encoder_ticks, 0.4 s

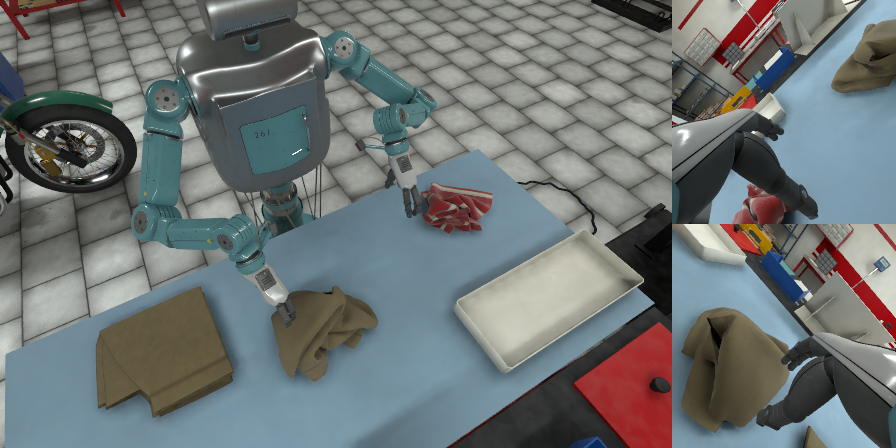R joints 50 32 -38 102 32 -83 31, 567 -194 129, -1 -1 -100, 99 15 -1, 75, tips 15 2 125, 21 92 125, 4 92 125. L joints 43 46 -35 132 36 -98 52, 456 222 171, 0 0 -100, -100 0 0, 96, tips 15 12 123, 21 -106 124, 4 -106 125. Torso joints 308. Base. Camera 964 -230 956, -53 26 -81, 47 88 -2
2612,2411,1611,3206,2415,1099,2403,75,15,2,125,21,92,125,4,92,125,2538,2572,1647,3549,2453,931,2638,96,15,12,123,21,-106,124,4,-106,125,308,0,0,2048

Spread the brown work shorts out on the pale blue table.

2609,2401,1604,3194,2408,1121,2392,75,15,2,125,21,92,126,4,92,125,2537,2572,1648,3549,2454,931,2638,96,15,12,123,21,-106,124,4,-106,125,308,0,0,2048
